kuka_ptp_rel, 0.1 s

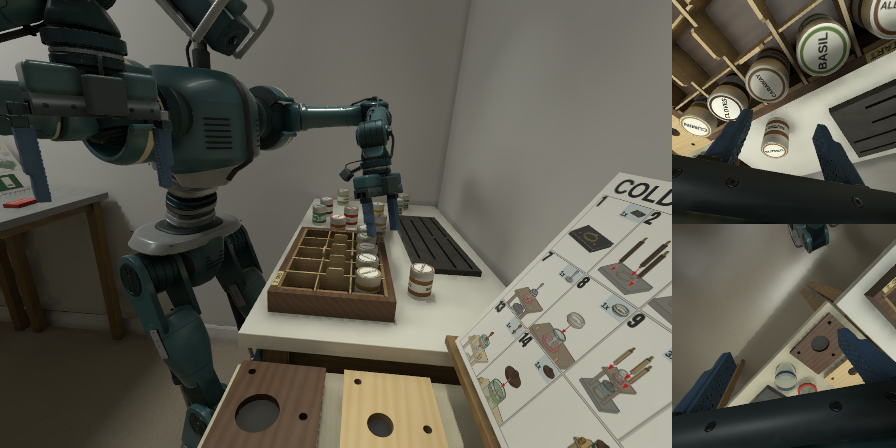R joints 110 93 -78 133 -67 114 -120, 258 -361 263, -1 0 -100, 26 97 0, 110. L joints 97 34 -102 110 80 -70 53, 466 82 119, 26 -12 -96, 42 91 0, 66. Torso joints 423. Base. Camera 649 -575 347, -39 86 -32, 90 43 5

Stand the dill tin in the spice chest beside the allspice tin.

L: PTP_REL {A1 -0.04, A2 4.25, A3 0.06, A4 1.37, A5 0.92, A6 -0.11, A7 -3.63}
L: GRIP(66.3)
